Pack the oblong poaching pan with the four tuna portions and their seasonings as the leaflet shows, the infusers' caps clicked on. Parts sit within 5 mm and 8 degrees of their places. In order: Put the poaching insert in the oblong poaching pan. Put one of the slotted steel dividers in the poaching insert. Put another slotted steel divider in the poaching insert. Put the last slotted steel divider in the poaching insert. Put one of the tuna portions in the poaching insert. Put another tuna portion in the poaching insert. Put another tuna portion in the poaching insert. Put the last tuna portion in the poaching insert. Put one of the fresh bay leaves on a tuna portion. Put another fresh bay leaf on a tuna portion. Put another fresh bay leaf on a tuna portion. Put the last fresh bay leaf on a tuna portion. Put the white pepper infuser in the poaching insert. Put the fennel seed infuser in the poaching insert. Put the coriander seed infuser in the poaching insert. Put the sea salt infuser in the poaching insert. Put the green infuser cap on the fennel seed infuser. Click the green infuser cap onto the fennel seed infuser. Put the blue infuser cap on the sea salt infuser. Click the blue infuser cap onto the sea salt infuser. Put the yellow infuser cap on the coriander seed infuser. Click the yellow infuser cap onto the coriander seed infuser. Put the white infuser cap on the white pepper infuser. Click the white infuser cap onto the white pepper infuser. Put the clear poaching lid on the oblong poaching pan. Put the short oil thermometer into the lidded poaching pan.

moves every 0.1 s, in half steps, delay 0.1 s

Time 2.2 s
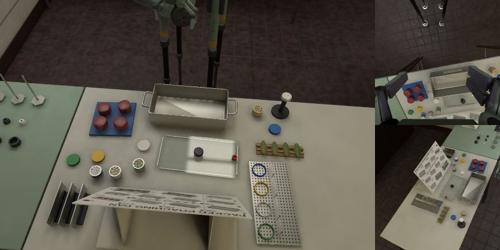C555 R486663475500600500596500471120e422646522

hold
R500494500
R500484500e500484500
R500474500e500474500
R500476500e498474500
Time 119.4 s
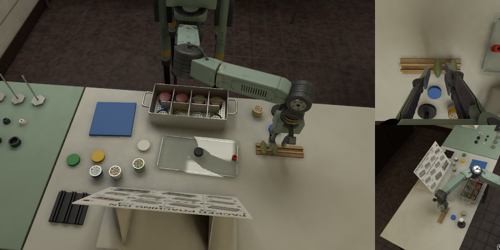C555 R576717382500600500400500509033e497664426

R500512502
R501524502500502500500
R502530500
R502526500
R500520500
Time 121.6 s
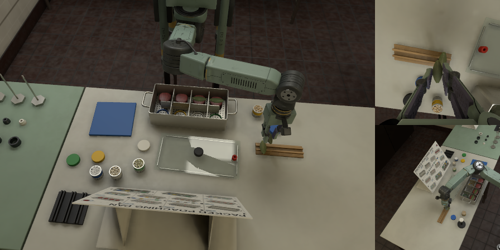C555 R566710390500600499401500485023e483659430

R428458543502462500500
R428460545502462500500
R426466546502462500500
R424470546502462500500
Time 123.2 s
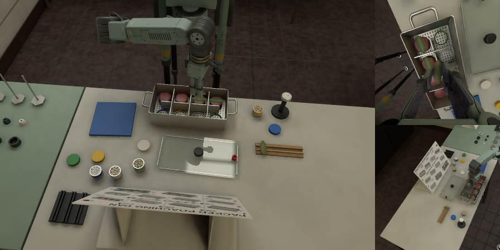C555 R503698428500600499466500406023e425665471

R442526536501470502500e463500580
R454526528501474502500e472512557
R474522516500482500500e484512533
R486516507500488500500e491504522
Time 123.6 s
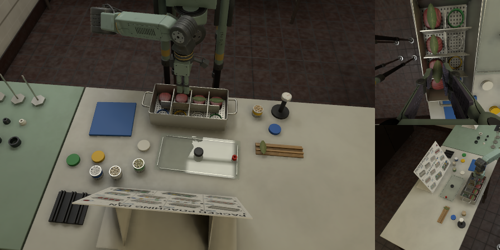C555 R492703435500600500486500401023e419667483

R495508503e497496512
hold
hold
hold
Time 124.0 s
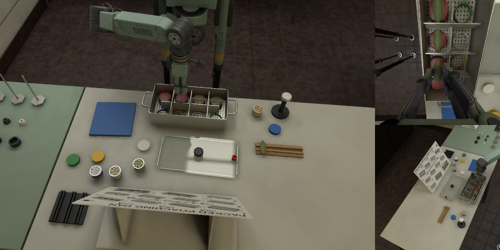C555 R491705436500600500489500401023e418666485

hold
R502516500500498500500
R502534499500496500500
R502546499
R500544500
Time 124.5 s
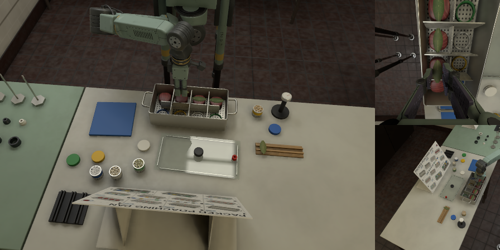C555 R491711436500600500491500400023e418669484

R500534500
R500522500
R500510500
hold
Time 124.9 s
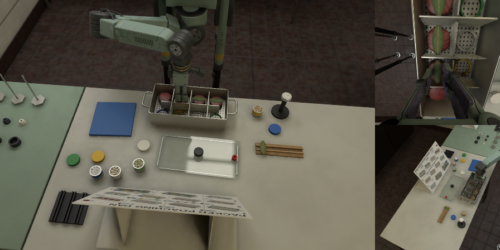C555 R491716436500600500491500400023e417672484

hold
R500500500500500500507
hold
hold
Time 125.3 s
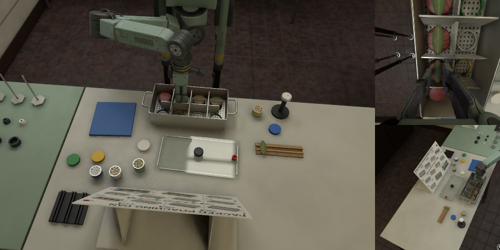C555 R491716436500600500491500400029e417672484

hold
R500496500
R500478500
R500460500
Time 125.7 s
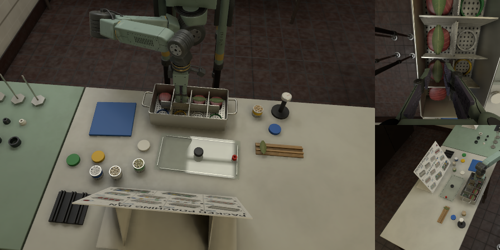C555 R491714436500600500491500400030e417671484

R500452498500502500500
R507452496500506500500
R522456485502518500500
R542460471502530500503
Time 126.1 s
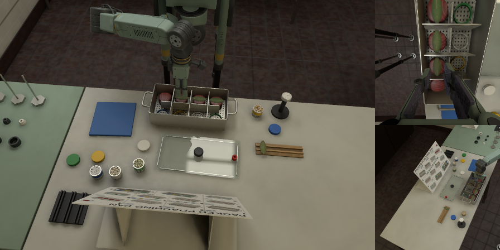C555 R493704435500600500485500401030e420665483

R559462460500538500500
R564466455498540500500e551452442
R569470452498540500500e553470430
R571476451500540498500e555486422
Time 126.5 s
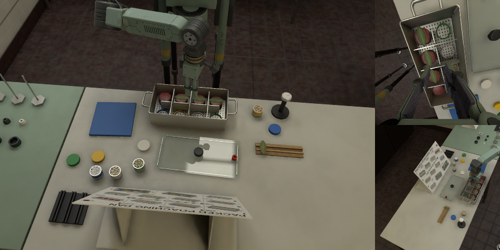C555 R504698427500600500462500408033e427656475

R573484449500540500500e557492423
R571490449498540500500e558500425
R574496447498540500500e562504426
R573502449498538500500e561510430
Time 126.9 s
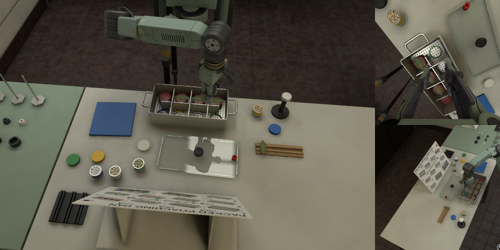C555 R521695415500600501435500424033e442654455

R576506448498540500500e565514431
R573512449498540500500
R574518447499540498500
R571522449498540500500e566508454
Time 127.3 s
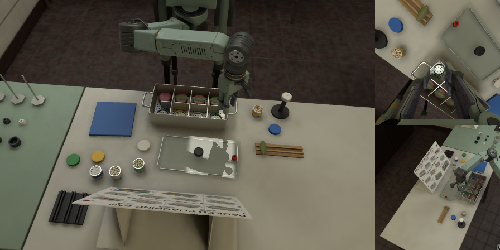C555 R536697404499600501416500446033e457654443

R569526450498540500500e565526449
R571532451498540500500e566524456
R567538452499540498500
R566542454499540498500
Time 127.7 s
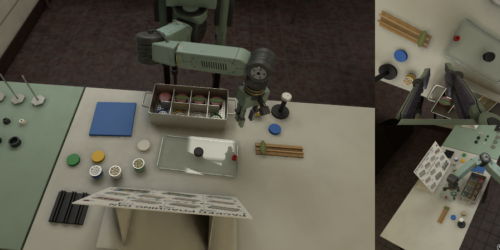C555 R550703395500600501404500471033e471658434

R564548455498540500500
R561550459498538500500
R551548465498536500500
R540542470498530500500
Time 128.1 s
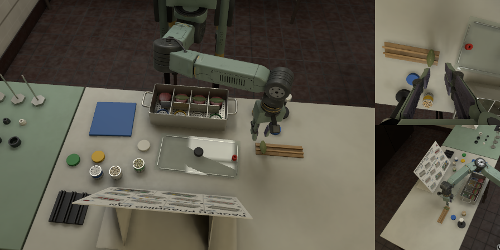C555 R563712386499600500400499498033e484661428

R525532479498522500500
R513522489499514498500
hold
R498504500
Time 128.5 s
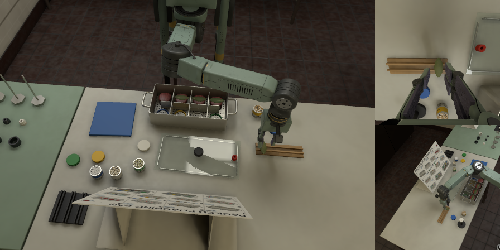C555 R566717383500600500401500510033e487664427

hold
hold
hold
R498512501
R495524503
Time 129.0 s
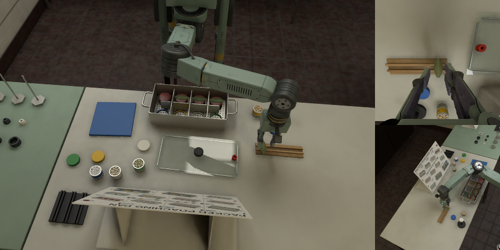C555 R566718383500600500400500510033e487664427

R495530503
R498528501
R500522500
R500514500
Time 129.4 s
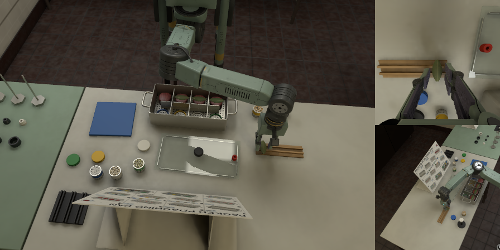C555 R565724384500600500400500510033e485666426

hold
hold
R500502500500498500489
hold
hold
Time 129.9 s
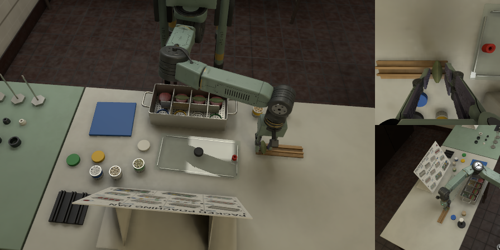C555 R565724384500600500400500509030e485666426

hold
hold
R500500500500500500497
hold
hold
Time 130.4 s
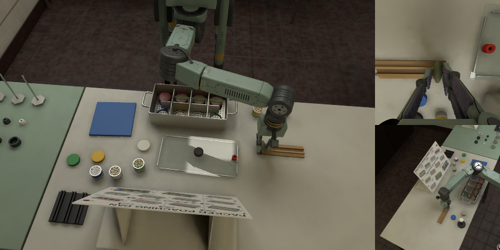C555 R565724384500600500400500509023e485666426

R500486500
R498470501500496500500
R483458510500488500500
R466456521500478500500
R448452529500470500500
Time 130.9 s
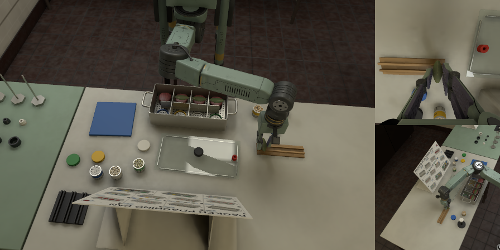C555 R563718385500600500400500503023e482663428

R436448536500464500500
R428450543502462500500
R426452544502462500500
R422456545502462500500
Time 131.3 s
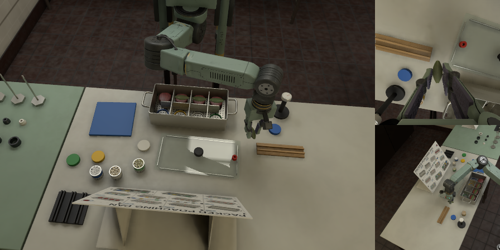C555 R550708393500600500402500478023e468659434

R422460545502462500500
R420466545501462502500
R419470547501462502500e429510539
R417476548502462500500
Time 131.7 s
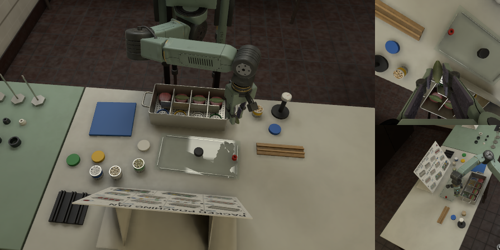C555 R536701401500600499410500456023e457658441

R417480548502462500500
R414484550502462500500
R412486551502462500500
R412492549502462500500e435508569
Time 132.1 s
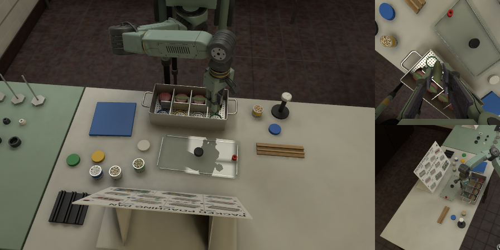C555 R517696413501600499427500431023e438663453

R414498550501462502500e437502578
R414502550501462502500e440496589
R414508550502462500500e445498596
R415514548502462500500e450500599
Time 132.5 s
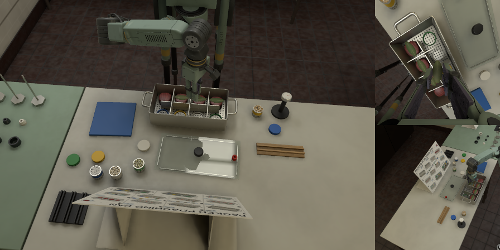C555 R499695423500600499448499414023e425663471

R417520548502462500500e456504603
R424524546502464500500e461512596
R428526543502466500500e470510594
R441526533500472502500e481504582
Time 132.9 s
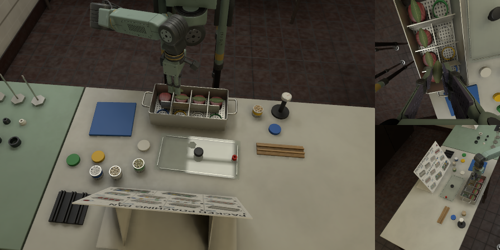C555 R483700433501600500472500404023e417665492

R452526528500476502500e488502569
R472520516502482500500e493504539
R486514509502488500500
R495508503
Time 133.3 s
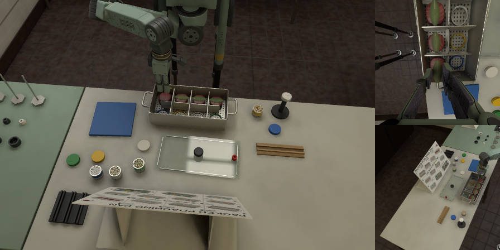C555 R474704437500600500488500401023e415666502

hold
hold
hold
hold
R500518498
